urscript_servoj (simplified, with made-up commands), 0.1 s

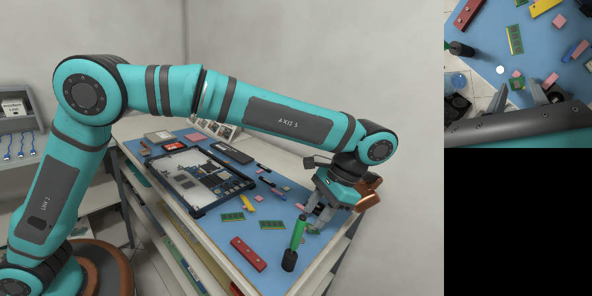R joints 28 25 78 0 92 -3, 749 -374 56, -24 13 -96, 43 90 1, 44. Camera 328 -593 431, 46 78 -43, 87 -49 5
servoj([0.4969, 0.4406, 1.3604, -0.0006, 1.6055, -0.0535])
rq_move(153)

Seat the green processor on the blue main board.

servoj([0.5010, 0.4506, 1.3551, -0.0092, 1.5967, -0.0579])
